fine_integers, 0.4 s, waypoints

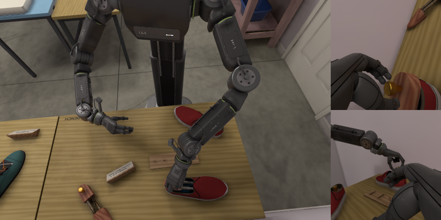R 444 -94 153, -35 79 -50, 77 55 33, 70, tips 12 -2 104, 20 81 105, 5 81 105, -8 34 55, -18 33 50. L 658 150 123, 16 7 -98, -91 40 -12, 34, tips 13 -16 104, 20 -63 105, 5 -63 105, -8 -33 56, -18 -33 50. Base. Camera 772 163 918, -48 -11 -87, -17 99 -4
44384,-9436,15255,-8317,-20803,-9001,7041,1223,-242,10444,1967,8052,10517,529,8065,10538,-843,3387,5540,-1771,3337,4955,65757,14983,12251,-16256,24769,-434,3437,1256,-1590,10430,2012,-6269,10537,495,-6306,10522,-799,-3343,5551,-1793,-3272,5039,0,0,0

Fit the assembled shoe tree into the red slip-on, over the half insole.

44380,-9445,15256,-8319,-20804,-8997,7033,1228,-255,10448,2039,8105,10513,522,8028,10536,-852,3327,5481,-1747,3333,4959,65758,14999,12226,-16272,24774,-436,2305,1256,-2090,10430,2014,-5604,10538,493,-5642,10523,-801,-3332,5546,-1747,-3272,5033,-2,2,-4
